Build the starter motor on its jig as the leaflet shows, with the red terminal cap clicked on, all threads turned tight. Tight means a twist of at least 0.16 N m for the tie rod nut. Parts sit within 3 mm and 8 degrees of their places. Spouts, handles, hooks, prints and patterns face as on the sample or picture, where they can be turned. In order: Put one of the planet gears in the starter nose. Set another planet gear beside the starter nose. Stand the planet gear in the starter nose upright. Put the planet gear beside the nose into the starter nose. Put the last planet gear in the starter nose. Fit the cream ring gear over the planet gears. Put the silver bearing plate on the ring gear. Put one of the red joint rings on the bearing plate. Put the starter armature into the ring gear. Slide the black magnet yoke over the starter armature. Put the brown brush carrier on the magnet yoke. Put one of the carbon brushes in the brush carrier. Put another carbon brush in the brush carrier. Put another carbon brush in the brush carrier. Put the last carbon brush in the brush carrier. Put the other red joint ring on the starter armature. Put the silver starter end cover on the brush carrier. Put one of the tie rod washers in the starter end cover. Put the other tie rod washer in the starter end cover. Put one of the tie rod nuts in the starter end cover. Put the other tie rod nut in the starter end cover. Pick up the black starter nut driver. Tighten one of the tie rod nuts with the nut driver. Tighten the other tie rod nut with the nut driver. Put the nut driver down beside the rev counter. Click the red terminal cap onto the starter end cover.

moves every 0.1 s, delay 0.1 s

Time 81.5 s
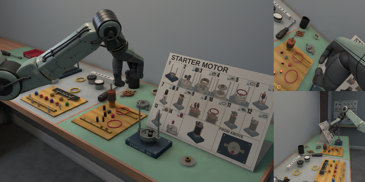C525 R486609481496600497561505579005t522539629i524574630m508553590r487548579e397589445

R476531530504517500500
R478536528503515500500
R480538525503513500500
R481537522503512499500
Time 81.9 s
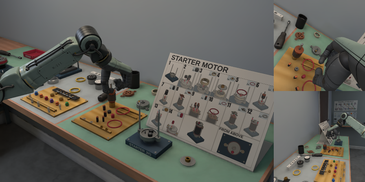C525 R477622492495600502577502564005t522540629i524574630m508553590r487548579e384595447

R484532518502511499500
R488523513501508500500
R493513508501504500500
R497506504
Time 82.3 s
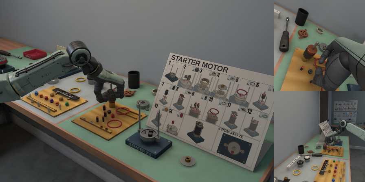C525 R471635500496600506585500552005t522540629i524574630m508553590r487548579e372599447

hold
hold
hold
hold
R501508500500501500500t500499500
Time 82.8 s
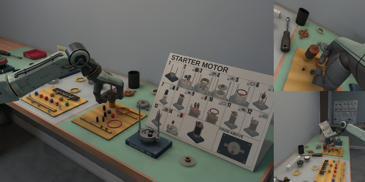C525 R470635500496600506585500552005t522540629i524574630m508553590r487548579e371599447

R501517500
R500521500
R500520500
R500516500
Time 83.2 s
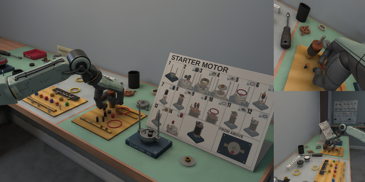C525 R471642500496600506586500552006t522539629i524574630m508553590r487548579e370599446

R500512499
R500507499
R500502500
hold
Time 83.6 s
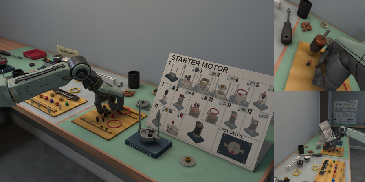C525 R471647500496600506586500552006t522539629i524574630m508553590r487548579e370599446

hold
Rt500502499i500498500
Rt500505499i500495500
Rt500505500
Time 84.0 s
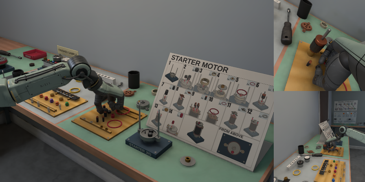C525 R471647500496600506586500552003t522541628i524572631m508553590r487548579e370599446

Ri501495500
Rt500498500i500499500
Rt500501498i500497498m500500499
Rt501505497i501495497m500499496r500500497
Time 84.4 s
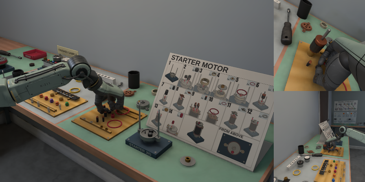C525 R471647500496600506586500552000t522541629i524569631m508553589r487548579e370599446

Rt501507497i501494497r500500496
Rm500500496
Rm500500496r500500497
Rm500500496r500500497
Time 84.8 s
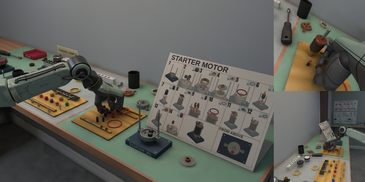C525 R471647500496600506586500552000t522542629i524569631m508552585r487548575e370599446

Rm500500496r500500497
Rm500500496r500501497
R500498500m500500496r500501497
R500491499
